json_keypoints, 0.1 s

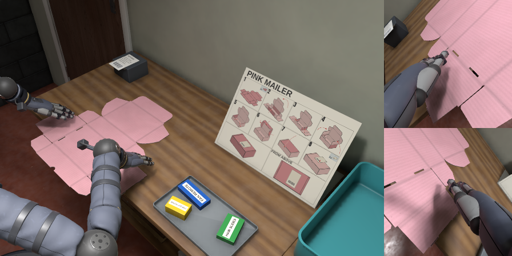R 487 -207 813, -13 -4 -99, 93 34 -13, 30, tips 56 104 75, 27 144 97, 5 152 104, -17 145 97, -40 122 87. L 431 214 809, -11 -1 -99, -98 15 11, 28, tips 56 -104 74, 26 -141 100, 4 -153 102, -18 -145 97, -40 -121 88. Base. Camera 92 -919 1750, 52 53 -67, 71 -70 0
{"right": {"points": [502.7, -201.7, 932.2, 464.4, -215.2, 816.6, 510.4, -198.1, 809.9], "thumb": [55.5, 103.5, 74.6], "index": [26.8, 143.8, 96.6], "middle": [4.6, 152.3, 103.8], "ring": [-17.4, 145.1, 97.3], "little": [-39.6, 121.8, 86.9]}, "left": {"points": [444.6, 215.6, 928.1, 407.5, 217.5, 811.5, 454.5, 210.5, 806.3], "thumb": [55.8, -104.0, 74.2], "index": [26.5, -140.9, 100.3], "middle": [4.2, -152.8, 102.4], "ring": [-17.7, -144.6, 97.4], "little": [-39.5, -121.0, 87.8]}, "base": [0.0, 0.0, 0.000]}

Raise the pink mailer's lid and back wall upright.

{"right": {"points": [526.0, -220.0, 931.2, 494.3, -236.8, 814.0, 537.2, -212.7, 809.4], "thumb": [55.6, 103.5, 74.6], "index": [27.2, 143.3, 97.0], "middle": [4.6, 154.3, 101.1], "ring": [-17.4, 145.3, 97.1], "little": [-40.1, 123.3, 84.5]}, "left": {"points": [418.7, 195.7, 922.3, 388.5, 199.1, 803.7, 434.5, 184.9, 801.4], "thumb": [55.8, -104.3, 74.3], "index": [26.8, -143.4, 96.7], "middle": [4.1, -152.6, 102.3], "ring": [-17.8, -144.7, 97.3], "little": [-39.9, -122.6, 85.5]}, "base": [0.2, 0.0, 0.000]}
